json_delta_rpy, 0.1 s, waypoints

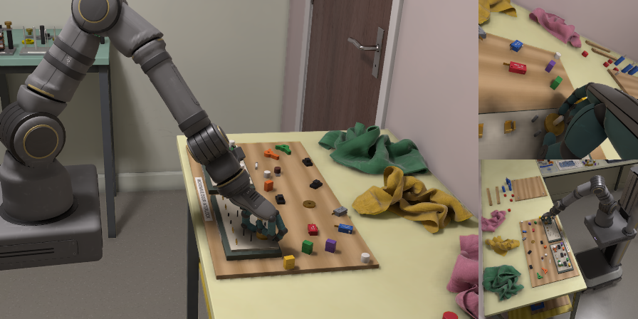R 481 -149 28, 13 15 -98, 66 -75 -3, 20, tips 14 16 91, 14 61 92, 5 37 60. Base. Camera 169 -1134 676, 23 88 -43, 97 -23 4

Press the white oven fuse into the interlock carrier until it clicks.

{"arm": {"position": {"x": 0.0, "y": 0.0, "z": 20.0}, "rotation": {"roll": -0.2, "pitch": 0.7, "yaw": -0.4}, "grip": 0.24, "thumb": {"thumb_x": -0.2, "thumb_y": -0.2, "thumb_z": 0.0}, "index": {"index_x": 0.0, "index_y": 0.1, "index_z": 0.0}, "middle": {"middle_x": 0.0, "middle_y": -0.9, "middle_z": 1.7}}, "base": {"forward": 0.2, "left": -0.2, "turn_left": 0.0}}
